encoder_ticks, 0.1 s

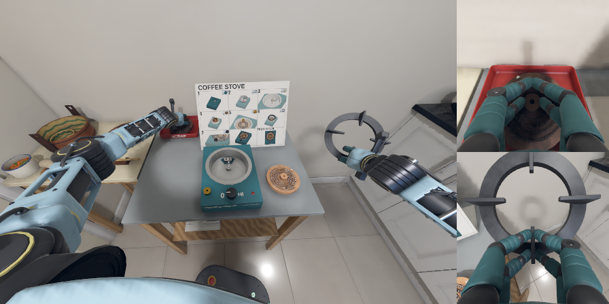R joints 41 69 -50 120 25 -63 155, 579 -320 149, 81 -14 -58, -17 -99 0, 0, tips 18 -7 131, 19 7 130, -19 8 130, -19 -7 130. L joints 65 45 -74 56 39 -36 139, 730 440 59, 74 24 -62, 30 -95 -1, 0, tips 18 4 129, 19 -6 130, -19 -19 130, -19 17 130. Torso joints 711. Base. Head 14 48. Camera 132 19 560, 65 16 -75, 24 -97 0
2518,2832,1484,3412,2334,1331,3816,0,18,-7,131,19,7,130,-19,8,130,-19,-7,130,2786,2562,1203,2685,2494,1638,3634,0,18,4,129,19,-6,130,-19,-19,130,-19,17,130,711,0,0,2048,2208,2594

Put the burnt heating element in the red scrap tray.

2516,2835,1484,3415,2328,1333,3820,0,19,22,111,19,-36,83,-19,-35,89,-19,36,90,2792,2559,1203,2679,2512,1630,3616,0,18,9,128,19,-4,125,-19,-8,126,-19,8,126,712,0,0,2048,2207,2594
